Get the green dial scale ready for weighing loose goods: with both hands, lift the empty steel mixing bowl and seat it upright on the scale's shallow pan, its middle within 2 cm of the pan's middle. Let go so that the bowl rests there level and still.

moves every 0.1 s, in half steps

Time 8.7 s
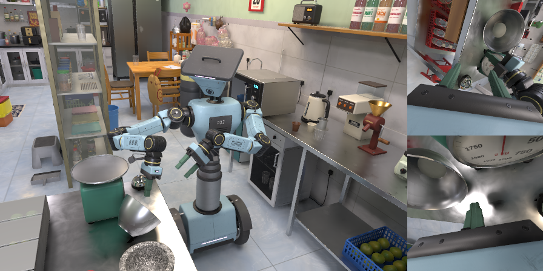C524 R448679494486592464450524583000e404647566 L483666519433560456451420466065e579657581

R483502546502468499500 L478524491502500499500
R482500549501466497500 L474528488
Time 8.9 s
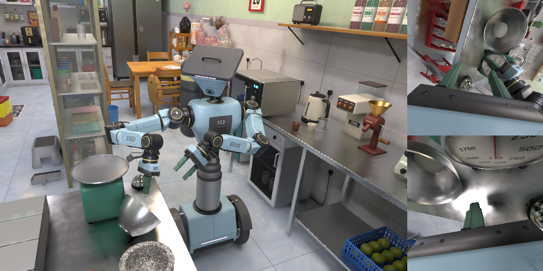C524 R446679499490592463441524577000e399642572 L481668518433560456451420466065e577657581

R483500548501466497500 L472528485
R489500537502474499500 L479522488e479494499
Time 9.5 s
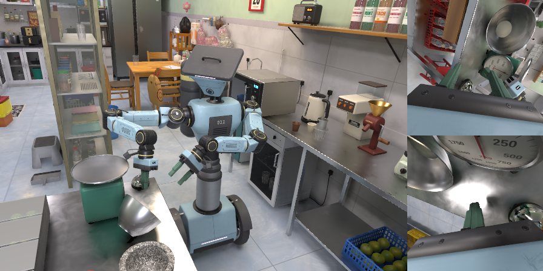C524 R443678507499593462426525563000e393630583 L476673516434561456450421465065e574650580

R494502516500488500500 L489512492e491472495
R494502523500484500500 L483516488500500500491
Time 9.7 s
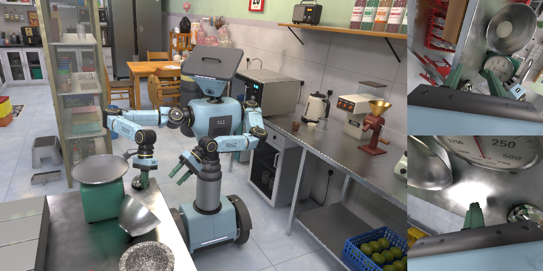C524 R443679509500593462424524560000e393628585 L475674514434561456450421465056e574647579

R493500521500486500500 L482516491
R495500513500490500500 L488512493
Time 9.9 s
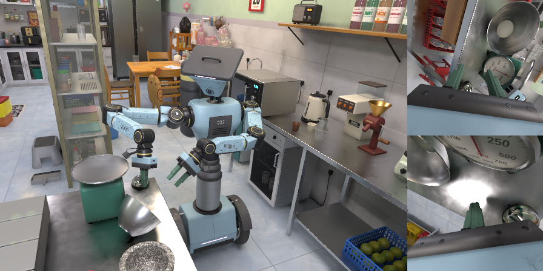C524 R442679511502593462420524555000e392625588 L473676513434561456450421465050e571647579

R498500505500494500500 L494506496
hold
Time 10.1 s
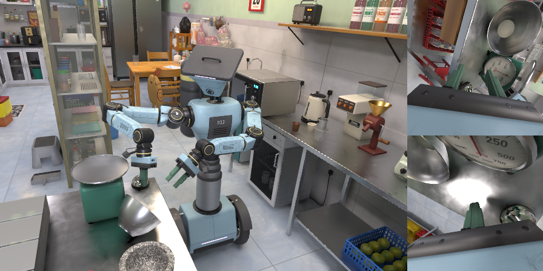C524 R442679512503592462419524553000e392624589 L473677513434561456450421465050e570648580

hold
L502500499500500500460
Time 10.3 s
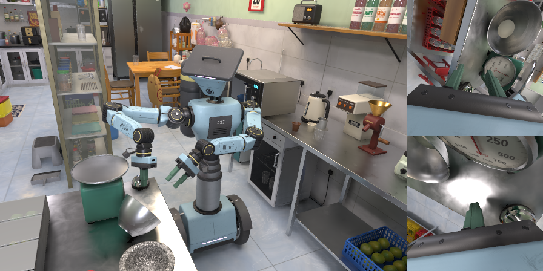C524 R442679512503593462419524553000e392624589 L473677513434561456450421465050e570648580

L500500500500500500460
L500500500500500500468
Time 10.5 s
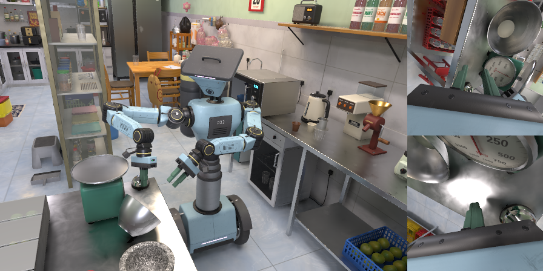C524 R442679512503593462419524553000e392624589 L473677513434561456450421465026e570648580

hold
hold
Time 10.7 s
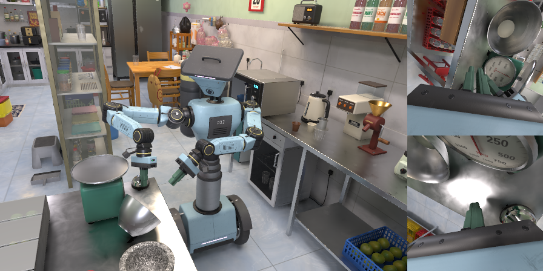C524 R442679512503593462419524553000e392624589 L473677513434561456450421465007e570648580

hold
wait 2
R507476488500500500516 L503498501500500500517
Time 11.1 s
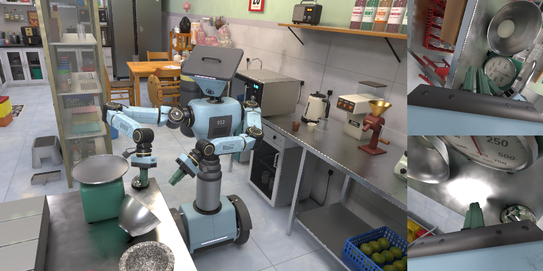C524 R442679512503593462419524553000e392624589 L473677513434561456450421465007e570648580

R517450472498500501522 L507494505500500500529
R529438450495506507500 L518486509
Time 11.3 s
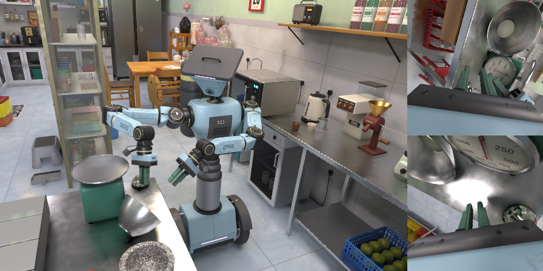C524 R443675510503592462419525553012e393627586 L473676513434561456450421465024e571647579

R534438432491514513510 L526478516500500500516
R539444416486520518500 L532472520
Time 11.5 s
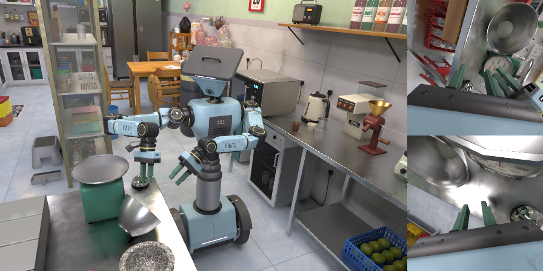C524 R447667502497591459420523556029e397639574 L476674515434561456450421465047e575646579

R543452410484524521506e603578374 L533468522500500500511
R549462409481524525500e602522395 L530470521
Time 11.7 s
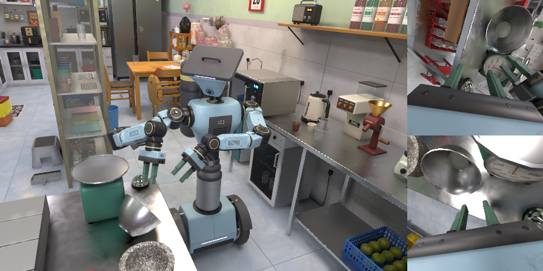C524 R451662493488589456424520562035e408648560 L480670517434561456450421466058e580645579

R551470408480524528506e594486414 L525476519500502500506
R547482410480526528500e589470428 L514486511
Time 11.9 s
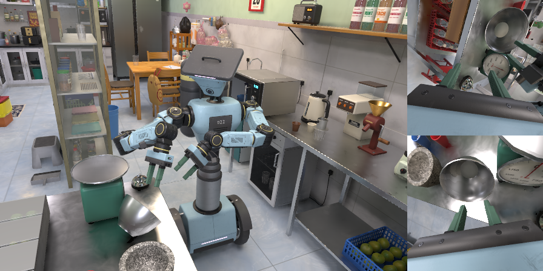C524 R456659483475584452428517567041e418647551 L482667520434561456450420466064e584643579

R544492416480526528506e585464441 L509494505
R537502424479524526500e581466452
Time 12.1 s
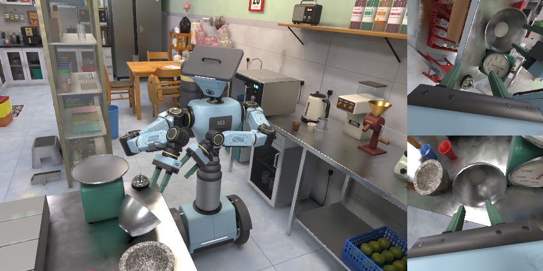C524 R461658474462578450433514573047e428644544 L483667520434561456450421466064e585644579

R534510432479524526500e575474463
R527518442479524526500e575478468
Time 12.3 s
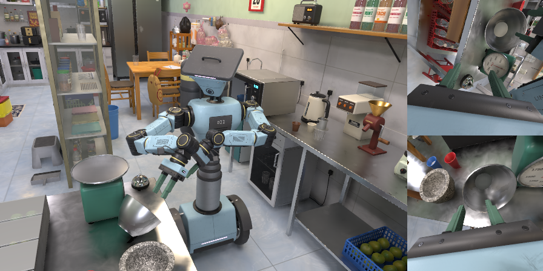C524 R465659467451571449439513578047e436641540 L484667520434561456450421466064e585643579

R525520450479524526500e575478472
R516522459481524525500e574484477
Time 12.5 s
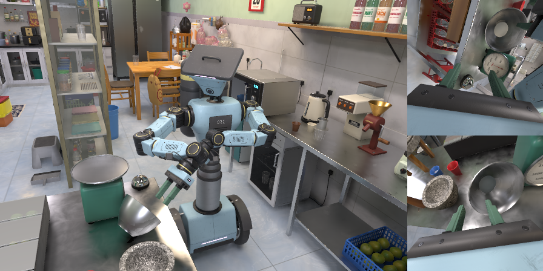C524 R467661462440562450445513582047e444638537 L483667520434561456450421466064e585643579

R510524466481524525503e572488483
R504522476482522522500e564492489 Le500500500
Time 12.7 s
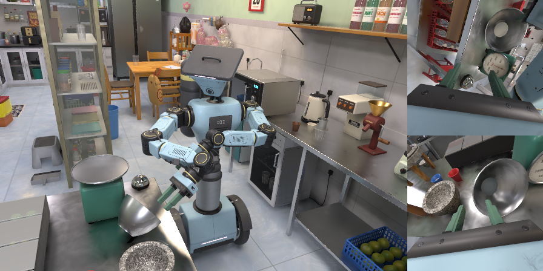C524 R468663459432555452450513586047e452637535 L484667520434561456450421466064e585643579

R499518485485518519500e555496493
R493516490489512514500e538504495
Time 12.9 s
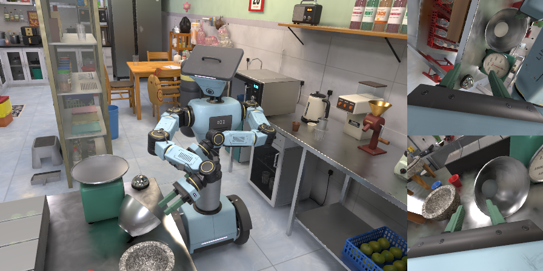C524 R468666457424547454456515588050e458637534 L484667520434561456450421466064e585643579

R492510493492508511500e523504498
R494508496e512504497
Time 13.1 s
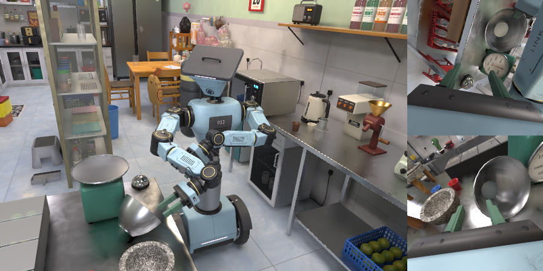C524 R467667456419540456459516590050e461637534 L484667520434561456450421466064e585643579

Re506498499
R500502500500500500500
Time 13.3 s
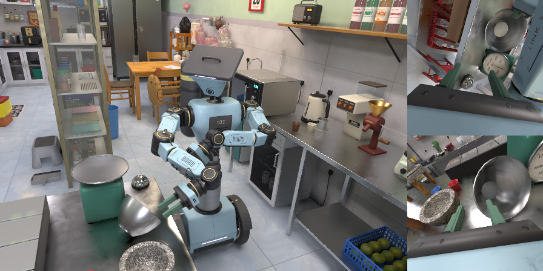C524 R467668456419539456460516590050e461637534 L484667520434561456450421466064e585643579

R500500500
R497500499
R480506492501500497500e491492500 Le500502500
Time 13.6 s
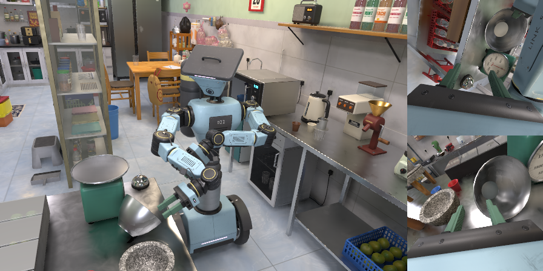C524 R467668456419539457460516590050e461637534 L483667520434561456450421466064e585643579

R463512483502500495495e485490501
R454516478e485490501
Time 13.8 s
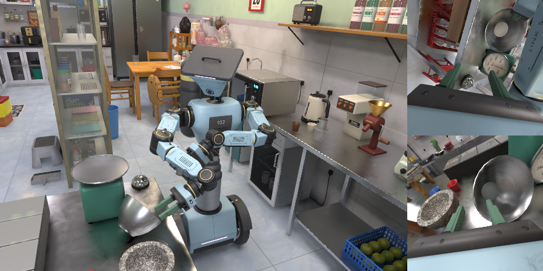C524 R463669454420541457460516590045e460636534 L484667520434561456450421466064e585644579

R458518478501500497490e491494500
R467514483e492496502
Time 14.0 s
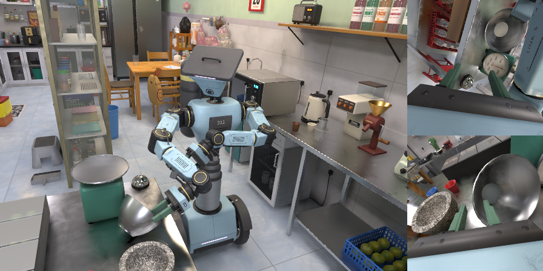C524 R459671451420542457460517590035e459635534 L483667520434561456450421466064e585643579

R479512488
R488506495
